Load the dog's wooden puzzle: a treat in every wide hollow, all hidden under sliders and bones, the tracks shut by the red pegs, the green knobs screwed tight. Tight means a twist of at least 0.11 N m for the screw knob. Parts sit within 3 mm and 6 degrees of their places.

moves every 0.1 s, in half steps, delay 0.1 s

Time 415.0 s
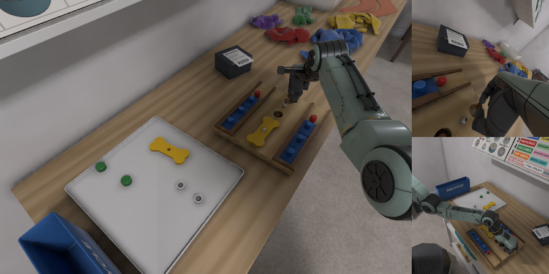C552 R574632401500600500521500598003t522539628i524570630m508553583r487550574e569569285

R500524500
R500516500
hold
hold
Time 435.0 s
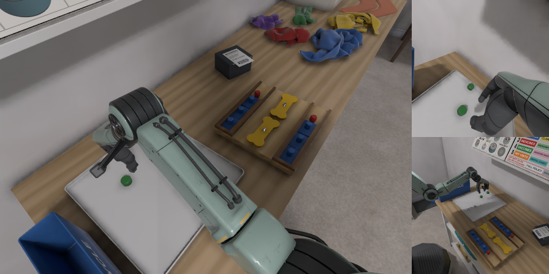C552 R442621327500600500420500560022t520527648i520585650m508552590r487548580e530581254

R487516493
hold
hold
R500500500
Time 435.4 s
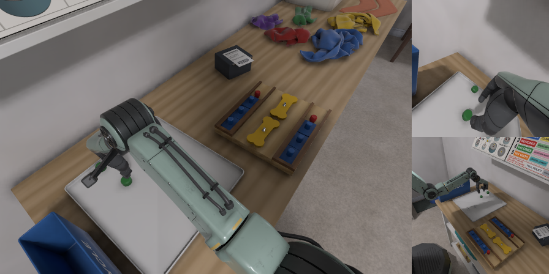C552 R439623326500600500420500560022t520527648i520585650m508552590r487549580e528580253

hold
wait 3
R501512498500498500500
R501526496
R501540498
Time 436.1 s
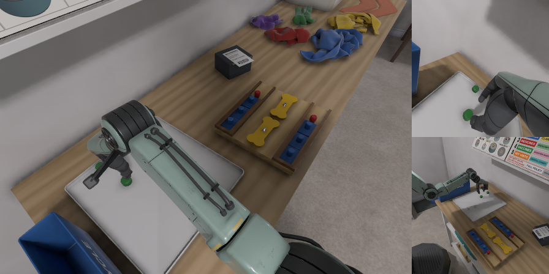C552 R439625325500600500420500560022t520527648i520585650m508552590r487549580e528581253

R501548498501500498500
R501546498
R500534500
R502522501
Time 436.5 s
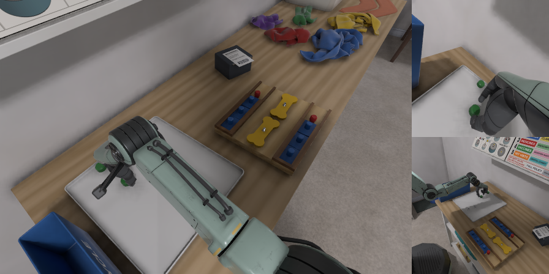C552 R439635325501600500420501560022t520528648i520585650m508552590r487549580e529581252

R502514499
hold
hold
hold
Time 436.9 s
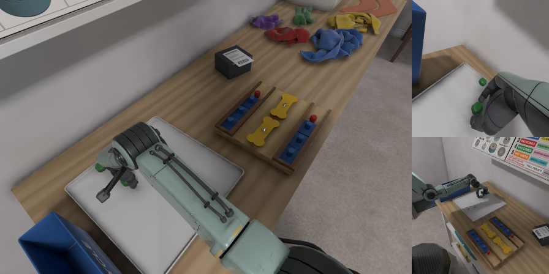C552 R440637325501600500420500560022t520528648i520585650m508552590r487549580e529581252

Rt500503500i500497500
Rt500504500i500496500
Ri500496500
Rt499504500i500495500
Ri500495500
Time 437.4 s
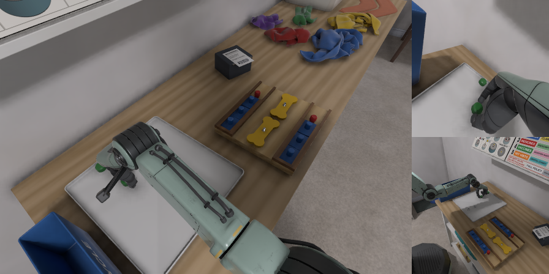C552 R440637325500600500420500560016t520531648i520581650m508552590r487549580e529581252

Rt499503500i500495500
Rt500501500i500498500
Rt501505499i501495499m500500498r500500498
Rt501509498i501491497m500499496r500500496
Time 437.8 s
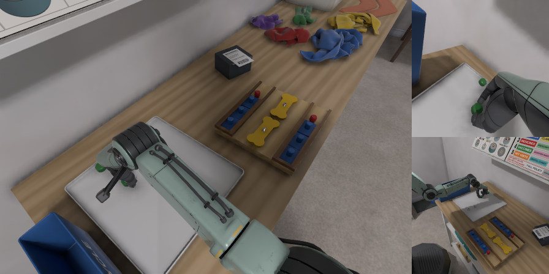C552 R440637325500600500420500560014t519532649i520579650m508552590r487549580e529581252

Rt501511497i501489497
Rt501512497i501489497m500500496r500500496
Rm500500496r500500497
Rm500500496r500500497
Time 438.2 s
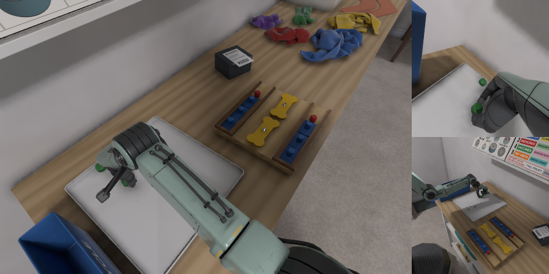C552 R440637325500600500420500560012t519534648i521577650m508552585r487549575e529581252

Rm500500496r500501497
hold
R500492500m500500496r500501497
R500478500
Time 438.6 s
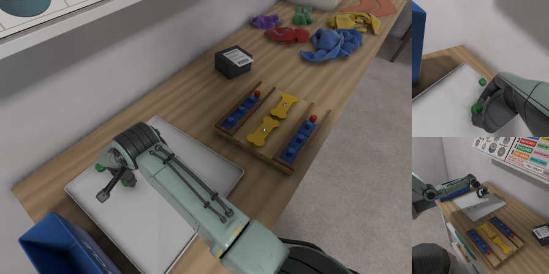C552 R440637325501600500420501560012t519534648i521577650m508552581r487550572e529581252

R505454503m500500496r500501497
R515430506
R536426514500498500500
R564438525498494499500m500502499r500501498
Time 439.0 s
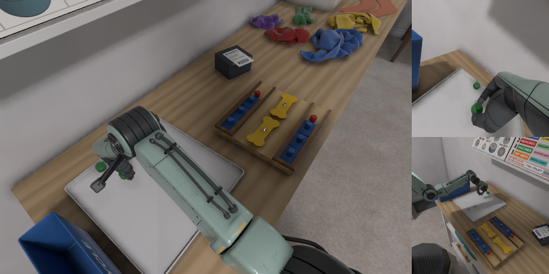C552 R442625326500600500420500560012t519534648i521577650m508552577r487551569e530582252

R584458535498490499500
R593476539498488499500
R597490538498488499500
R597496538498488499500
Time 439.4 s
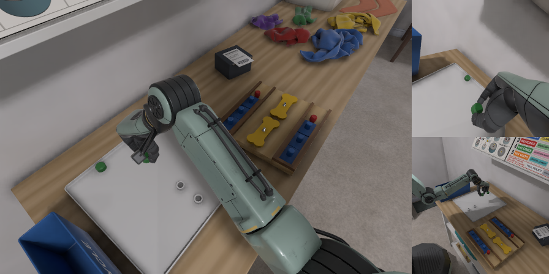C552 R460617333500600500416500554013t519534648i521577650m508554576r487551567e537583255

R597498538501488498500
R597500538501488498500
R597502538498486499500
R597500538498486499500
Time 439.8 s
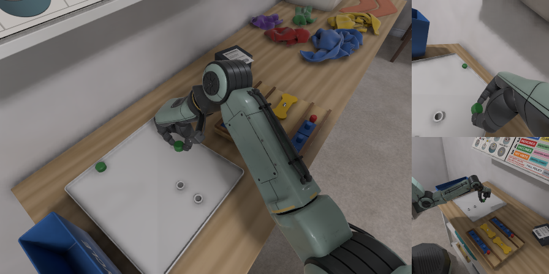C552 R481617341500600500411500545013t519534648i521577650m508554576r487551567e546585257

R597500538499488498500
R596500538499488498500
R596500538500488500500
R596500538500488500500
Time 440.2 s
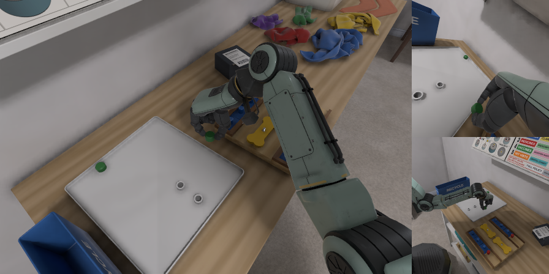C552 R503617349500600500407500536013t519534648i521577650m508554576r487551567e553584263

R596502538499488498500
R596500538501488498500t502511497
R596502538501488498500
R594508537499488498500
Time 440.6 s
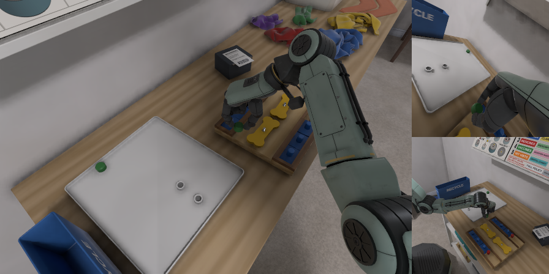C552 R524617358500600500404500527013t519534648i521577650m508554576r487551567e561580270

R584514533498490499500
R568520526500494500500
R547520519
R527518509
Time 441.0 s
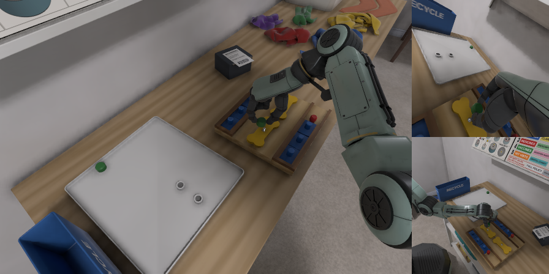C552 R541621364499600499402500521013t520534648i521577650m508554576r487551567e569575278

R512512503
R504508501501500498500
hold
hold
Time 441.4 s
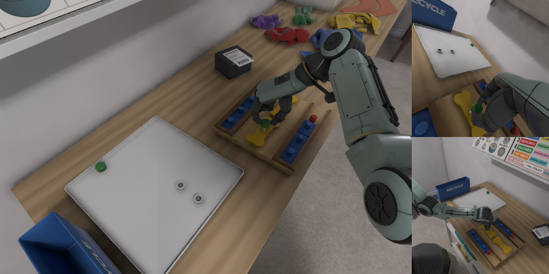C552 R544623365500600500402500521013t520534648i521577650m508554576r487551567e570574279

hold
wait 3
R499512498
R497524495
R497524495
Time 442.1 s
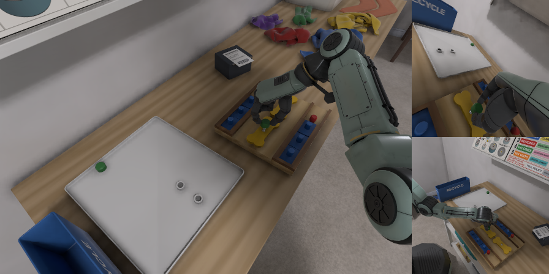C552 R544624365500600500402500521013t520534648i521577650m508554576r487551567e570575278

R498516499502500501500
R498508499
hold
hold
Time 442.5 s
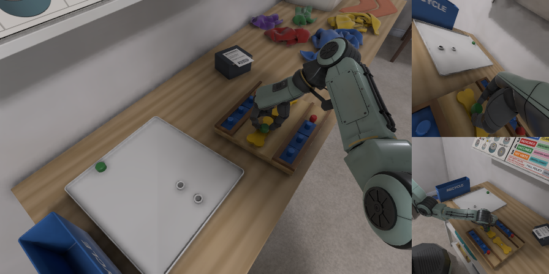C552 R543628364500600500402500521013t520533648i521577650m508554576r487551567e570575277

R498502501500528500500
R498502499500558500500
R498500499500568500500
R498502499500568500500
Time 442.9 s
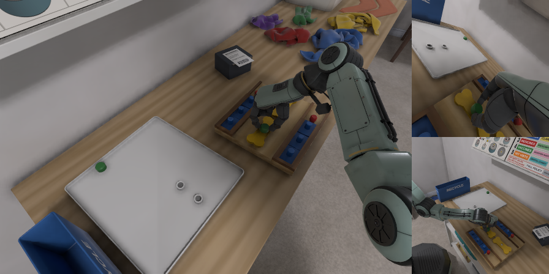C552 R543628364500600500409500541013t519533648i521576650m508554576r487551567e569580271

R498502499502570501500
R498500499502570501500
R498500499502568501500t504512498i501491498
R498502499500566500500
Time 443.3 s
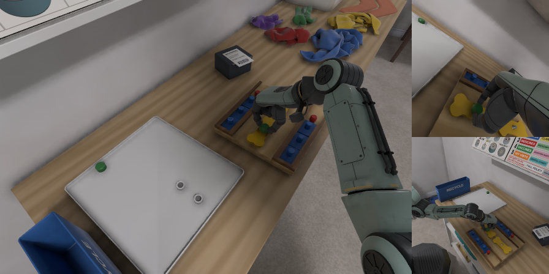C552 R543628364500600500441500581013t518533648i521576650m508554576r487551567e566586259

R496502499500564500500
R496502499502562499500
R496502499502562499500
R496500501500564500500
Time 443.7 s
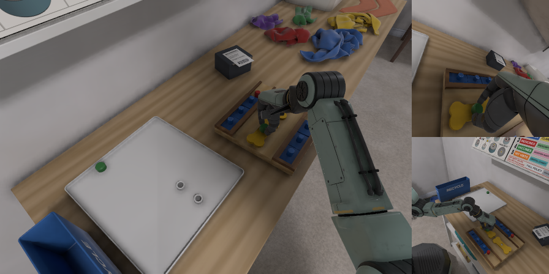C552 R544628364500600500486500599013t519533648i521577650m508554576r487551567e563589252

R496502501500564500500
R496502501501564498500
R496500501501566498500
R496502501500568500500
